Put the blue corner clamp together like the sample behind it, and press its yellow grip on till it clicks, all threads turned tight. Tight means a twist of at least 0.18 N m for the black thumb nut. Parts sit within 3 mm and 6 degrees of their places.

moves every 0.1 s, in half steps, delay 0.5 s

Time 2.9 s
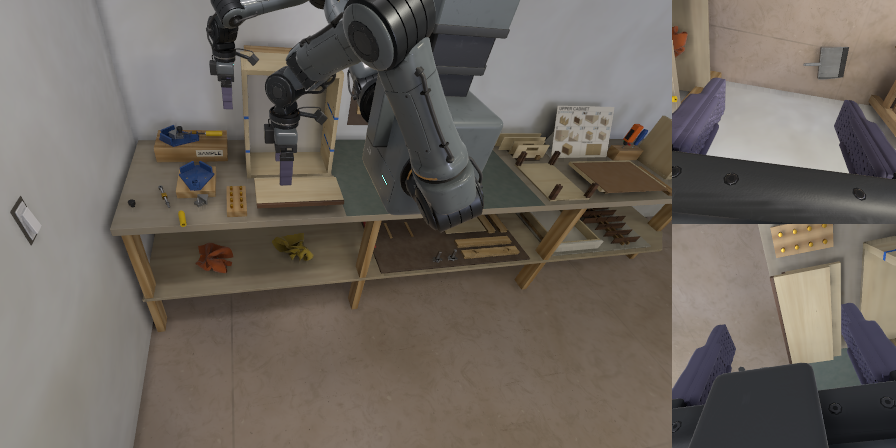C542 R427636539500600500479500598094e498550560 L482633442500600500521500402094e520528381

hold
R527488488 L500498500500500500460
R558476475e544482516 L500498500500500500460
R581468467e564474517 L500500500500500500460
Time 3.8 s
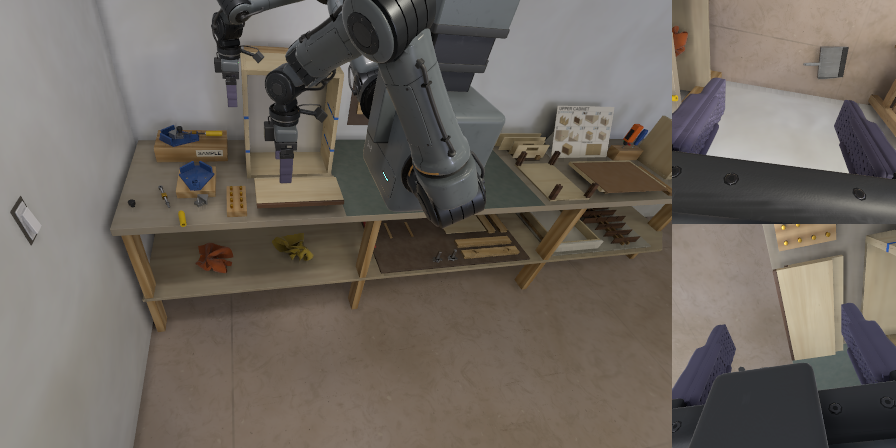C542 R434633536500600500479500598094e502547563 L482632442500600500521500402094e520525382

R589466462e563500509
R566474472
R537484485
hold
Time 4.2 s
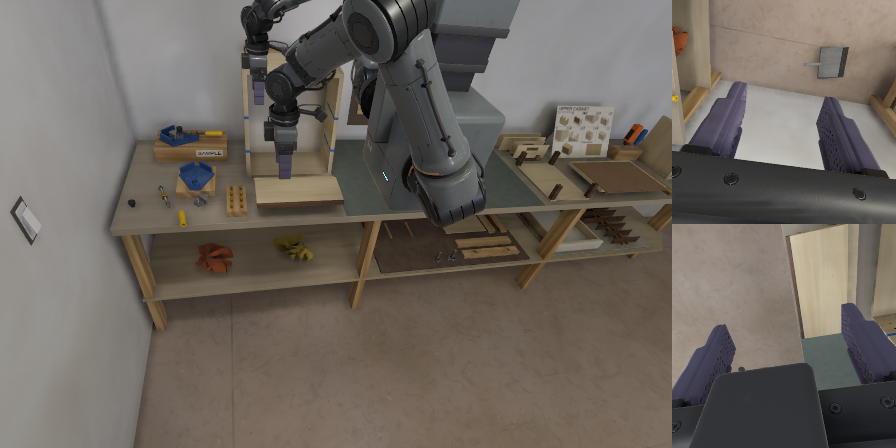C542 R457624527499600500479500598094e521540566 L482632442500600500521500402054e520525382

L500500500
hold
hold
L500500504
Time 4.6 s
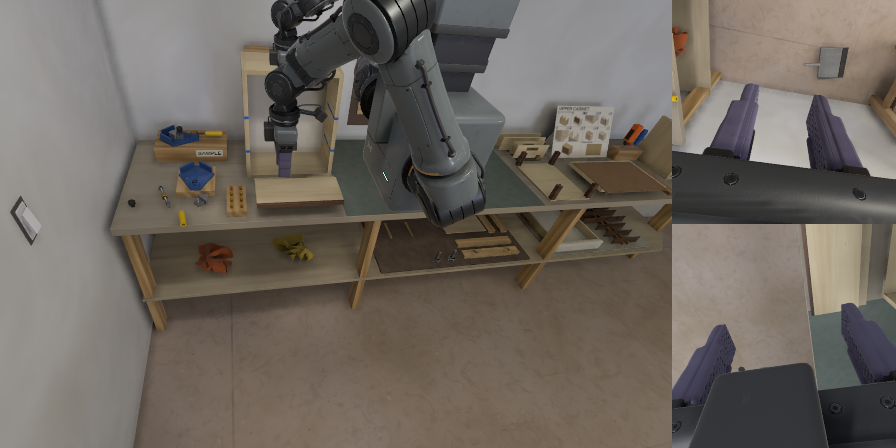C542 R475617520499600500479500598094e536540568 L482632442500600500521500402043e520526382

L499500508504496502500
R500500500 L497498516510494501500e484510481
L496498524514490501500e475516470
L491496531520486502500e473522464
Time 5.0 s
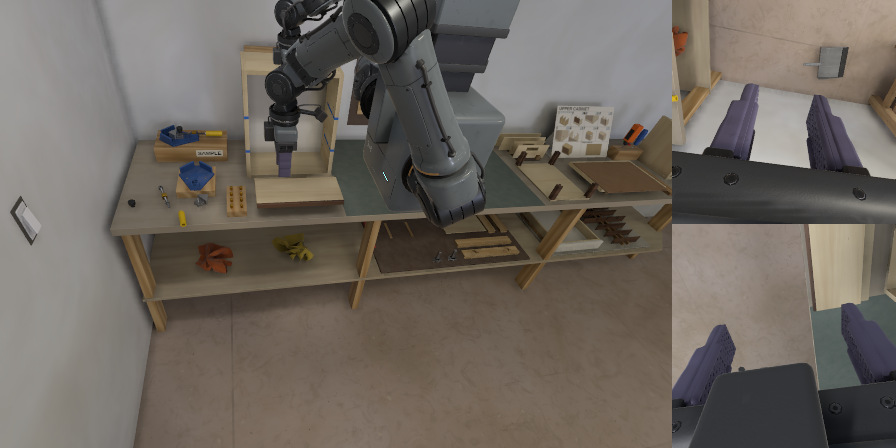C542 R478616518500600500479500598094e537540568 L482632442500600500521500402043e520525382

L487492537524480502500e470530456
L483486540528476502500e464538449
L479480542532472501500e461546441
L471474541536466501500e462556435
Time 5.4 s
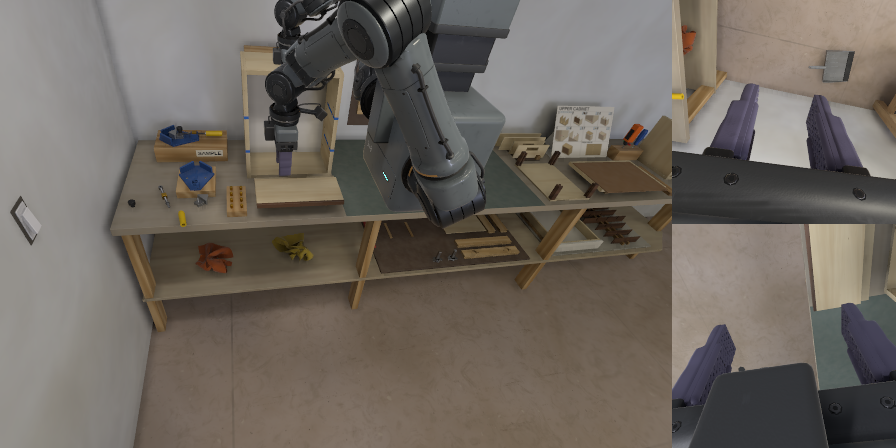C542 R478616518500600500479500598094e536539568 L482632444499600505525505403043e518526380

L463470533540458499500e464566431
L452464524542454496500e466574427
L441462511544448494500e471582424
L431462494545444492500e479588423
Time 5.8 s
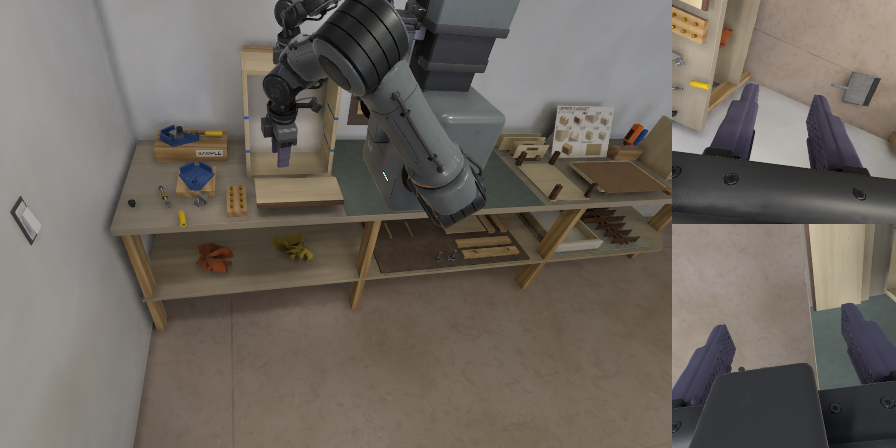C542 R478616518500600500479500598094e536539568 L479630451496598521537521410043e511533371

L422462475545440490500e487594423
L414468455545436488500e498596426
L410476435543434486500e508598429
L408486413541432484500e516598434
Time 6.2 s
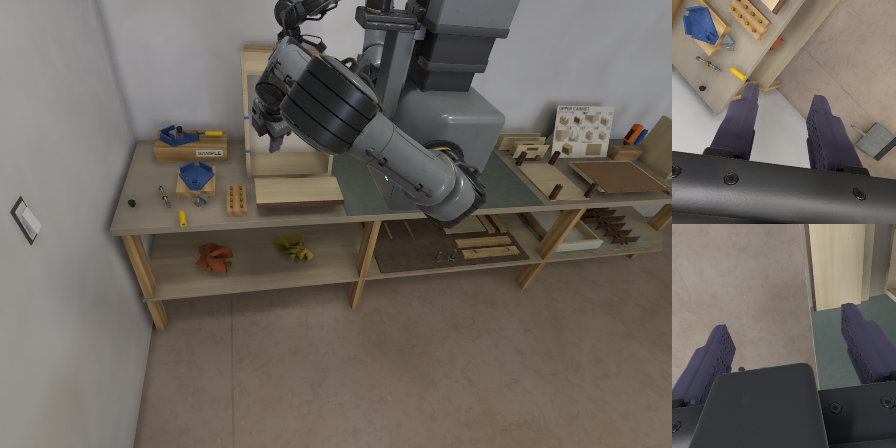C542 R478616518500600500479500598094e536539568 L469622459484586549565546440043e503547356

L411498397539430485500e525596438
L418510383537430487500e533590443
L429520372533434487500e540578448
Re498502500 L440528365529436487500e546570454
